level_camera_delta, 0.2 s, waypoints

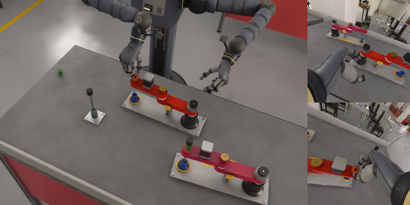R -37 890 905, 15 98 -12, -64 0 -77, 11, tips 15 26 124, 15 62 126, 7 43 74, -10 40 66, -22 39 60. L 274 936 904, -75 64 -13, -17 0 98, 56, tips 15 -11 124, 24 -82 126, 6 -82 125, -10 -40 66, -22 -40 59. Base. Camera 1077, 4 77 64, 100 -5 0

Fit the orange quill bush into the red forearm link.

R500500500501500502492t500505500i501493500m500500500r500500500l500500500 L500500500500500500499t500500500i500501500m500500500r500500499l500500500 B500500500
